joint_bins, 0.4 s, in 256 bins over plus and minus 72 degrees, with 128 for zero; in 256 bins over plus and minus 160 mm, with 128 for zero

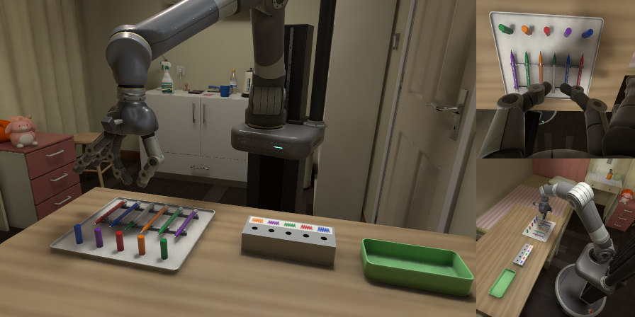R joints -25 34 -47 97 11 68 26, 624 -95 125, 6 0 -100, 22 -98 1, 15, tips 0 -20 176, 30 124 157, 0 18 178, -30 124 157. Torso joints 628. Camera 1128 422 406, -85 -42 -32, -45 89 2

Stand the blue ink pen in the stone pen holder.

138 151 132 102 111 155 125 26 128 128 128 128 128 128 128 128 128 128 128 128 128
